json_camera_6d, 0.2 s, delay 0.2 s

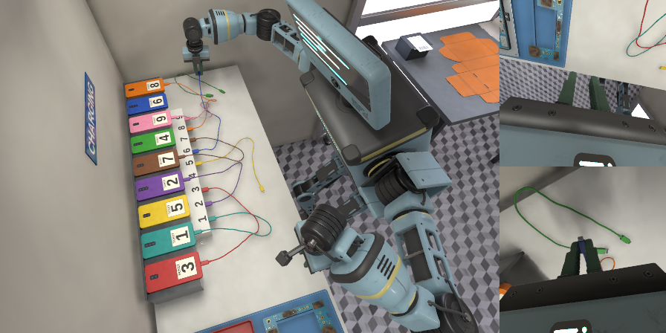R -232 -433 1350, -2 54 84, 99 -9 8, 11. L 144 233 755, -1 54 84, -27 -81 52, 23. Base. Camera 1857, 0 -53 -85
{"right": {"position": [-0.232, -0.433, 1.350], "rotation": [-0.124, -0.836, 0.535, 0.992, -0.095, 0.082], "gripper": 0.011}, "left": {"position": [0.144, 0.233, 0.755], "rotation": [-0.964, 0.222, -0.150, -0.267, -0.810, 0.522], "gripper": 0.023}, "base": [0.000, 0.000, 0.000]}

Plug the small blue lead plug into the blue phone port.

{"right": {"position": [-0.237, -0.405, 1.280], "rotation": [-0.703, -0.601, 0.379, 0.711, -0.588, 0.387], "gripper": 0.000}, "left": {"position": [0.144, 0.233, 0.756], "rotation": [-0.964, 0.222, -0.149, -0.267, -0.810, 0.522], "gripper": 0.023}, "base": [0.000, 0.000, 0.000]}
